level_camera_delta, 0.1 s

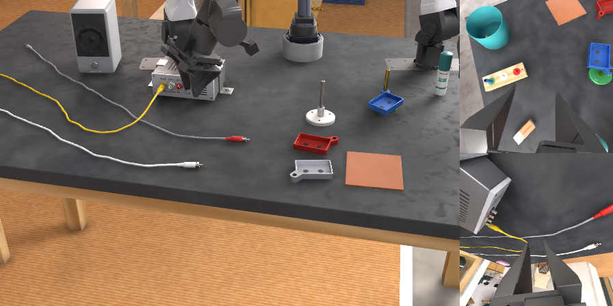R -82 571 1130, -47 88 -7, 62 27 -74, 28. L 490 553 1132, -25 83 -50, -71 20 68, 75. Camera 650, -1 54 84, 100 1 0

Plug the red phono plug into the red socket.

R520497481493514494500 L500500500
